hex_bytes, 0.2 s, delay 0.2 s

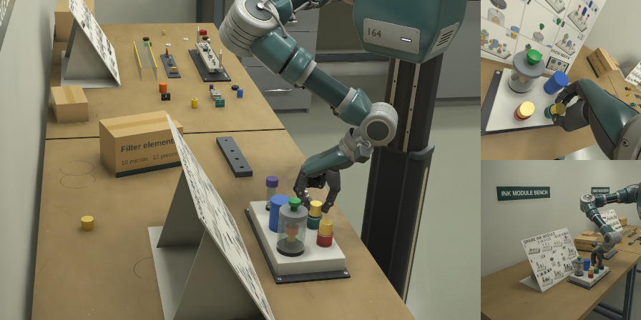R 192 715 1302, 0 100 -1, -96 0 28, 21, tips 15 29 125, 24 65 126, 6 65 125, -10 40 66, -21 39 59. Base. Camera 803, 2 43 90, 100 -5 0

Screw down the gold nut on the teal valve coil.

8058058058017FEAF6F6F7FA7DD80E80080D80280180C8078008007E8800800800800800800
